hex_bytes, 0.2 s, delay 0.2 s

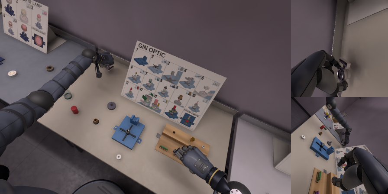R 215 615 145, -14 87 47, -74 -40 54, 18, tips 15 24 125, 15 71 125, 6 43 74, -10 40 66, -21 39 60. L -174 699 718, -25 85 46, -89 -2 -45, 23, tips 15 -20 124, 15 -72 126, 6 -44 68, -9 -40 60, -21 -40 54. Camera 1647, 10 82 57, 99 -12 0

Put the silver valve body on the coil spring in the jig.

800800800800800800CFA8008008008008008008008008008008008008008008009917E768B8CC86F985EC58017CD7E680982E7EF8008007F38017F57EC7FE7FC7EF
